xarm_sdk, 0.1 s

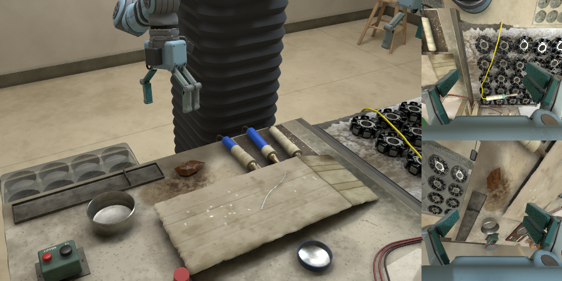R 438 -377 175, 25 -9 -96, 88 44 18, 120. L 554 212 261, 0 0 -100, 0 100 0, 120. Camera 1188 -651 627, -73 37 -57, 45 89 0
right.set_servo_cartesian([438.3, -376.7, 174.5, 169.1, 11.1, 114.6])
right.set_gripper_position(850)
left.set_servo_cartesian([553.6, 211.8, 261.0, 179.9, 0.0, 180.0])
left.set_gripper_position(850)

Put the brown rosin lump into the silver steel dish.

right.set_servo_cartesian([450.7, -354.0, 183.0, 167.5, 10.3, 110.7])
left.set_servo_cartesian([553.2, 211.5, 261.3, 180.0, 0.0, 180.0])
